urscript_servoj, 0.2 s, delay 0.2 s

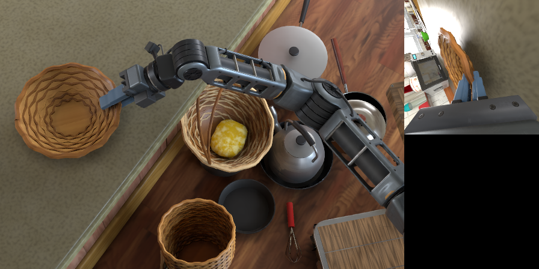R joints 72 83 -52 75 77 -68 -95, 945 -435 936, 84 2 -55, -55 1 -84, 11. Torso joints 14. Camera 899 264 2257, -10 -40 -91, -98 20 2
servoj([1.2558, 1.4550, -0.9057, 1.3040, 1.3446, -1.1804, -1.6537])
rq_move(226)
set_torso([0.014])

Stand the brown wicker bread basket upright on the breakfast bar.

servoj([1.2585, 1.4432, -0.9090, 1.3136, 1.3344, -1.1723, -1.6546])
rq_move(174)
